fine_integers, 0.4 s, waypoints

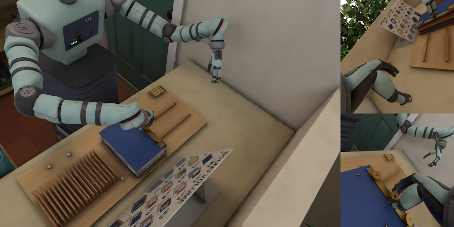R 592 -137 107, 0 0 -100, -3 100 0, 18, tips 13 23 104, 20 53 106, 5 54 105. L 667 228 168, 0 0 -100, -73 68 0, 60, tips 13 -3 104, 18 -76 105, 4 -76 105. Base. Camera 913 -549 858, -30 55 -78, 81 58 10
59232,-13675,10675,-476,31363,24,1761,1306,2348,10409,1994,5301,10554,514,5436,10525,66719,22818,16758,-12500,28820,-33,5999,1302,-317,10416,1778,-7564,10526,355,-7586,10540,0,0,0

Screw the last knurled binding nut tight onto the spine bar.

59255,-13689,10280,-339,31327,7,222,1306,3398,10109,1894,4702,10354,513,4836,10325,66726,22811,16758,-12499,28816,-21,5958,1317,-382,10422,1773,-7594,10519,355,-7596,10542,3,3,2
